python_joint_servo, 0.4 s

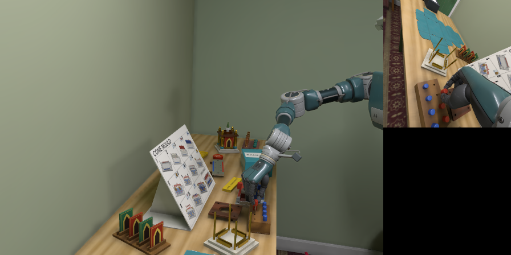R joints 76 2 -100 68 -129 48 -129, 606 192 95, 0 0 -100, 85 53 0, 3, tips 15 34 124, 16 58 125, 7 45 65, -10 41 58, -22 41 52. Torso joints 760. Base. Camera 878 1292 617, -4 -97 -24, -100 3 3
arm.servo_j([1.330, 0.028, -1.746, 1.183, -2.244, 0.840, -2.246])
arm.gripper.move(0.003)
arm.move_thumb(0.015, 0.034, 0.124)
arm.move_index(0.016, 0.058, 0.125)
arm.move_middle(0.007, 0.045, 0.065)
arm.move_ring(-0.010, 0.041, 0.058)
arm.move_little(-0.022, 0.041, 0.052)
torso.move(0.760)
base.move(0.000, 0.000, 0.000)

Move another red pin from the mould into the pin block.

arm.servo_j([1.321, 0.024, -1.749, 1.167, -2.247, 0.829, -2.250])
arm.gripper.move(0.000)
arm.move_thumb(0.016, 0.040, 0.122)
arm.move_index(0.017, 0.053, 0.123)
arm.move_little(-0.021, 0.040, 0.053)
